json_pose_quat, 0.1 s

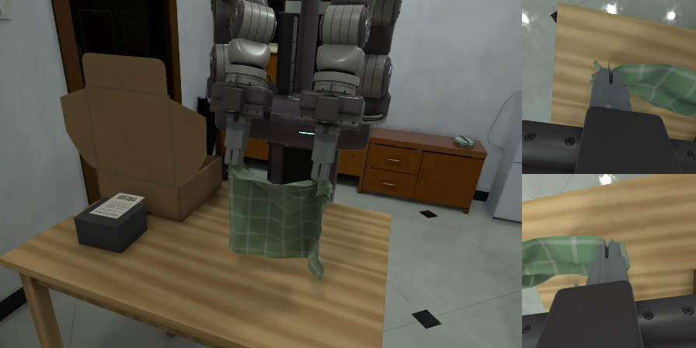R 480 19 287, 30 0 -95, 0 -100 1, 2. L 482 172 289, 32 0 -95, 0 -100 0, 2. Base. Camera 998 258 510, -86 -31 -41, -36 93 4
{"right": {"position": [0.480, 0.019, 0.287], "rotation": [0.003, 0.988, 0.003, 0.153], "gripper": 0.002}, "left": {"position": [0.482, 0.172, 0.289], "rotation": [0.001, -0.987, 0.001, -0.160], "gripper": 0.002}, "base": [0.000, 0.000, 0.000]}

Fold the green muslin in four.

{"right": {"position": [0.480, 0.020, 0.287], "gripper": 0.004}, "left": {"gripper": 0.004}}
